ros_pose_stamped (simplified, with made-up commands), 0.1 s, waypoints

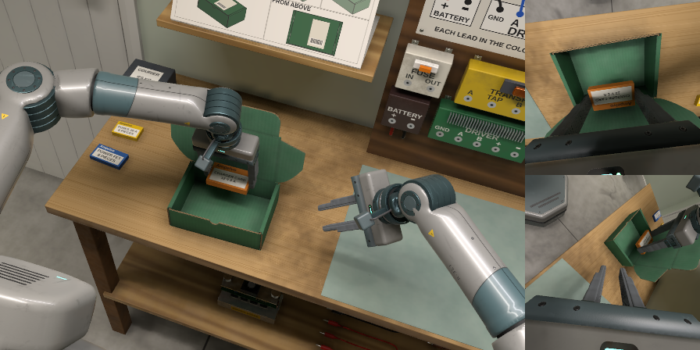R 595 -243 938, 21 58 -79, 66 51 55, 30. L 676 -2 864, 21 1 -98, -4 100 0, 94. Base. Camera -79 -297 1869, 61 18 -78, 34 -94 5
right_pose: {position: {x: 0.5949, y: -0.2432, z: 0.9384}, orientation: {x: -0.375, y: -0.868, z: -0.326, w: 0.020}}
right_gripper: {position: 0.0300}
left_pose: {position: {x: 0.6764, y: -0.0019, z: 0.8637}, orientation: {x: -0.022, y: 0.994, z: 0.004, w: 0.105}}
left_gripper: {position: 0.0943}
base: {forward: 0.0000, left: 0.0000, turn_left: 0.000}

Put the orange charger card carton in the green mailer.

right_pose: {position: {x: 0.5950, y: -0.2435, z: 0.9382}, orientation: {x: -0.375, y: -0.868, z: -0.326, w: 0.020}}
left_pose: {position: {x: 0.6768, y: -0.0002, z: 0.8292}, orientation: {x: -0.029, y: 0.994, z: 0.004, w: 0.105}}
left_gripper: {position: 0.0894}
base: {forward: 0.0000, left: 0.0002, turn_left: 0.000}
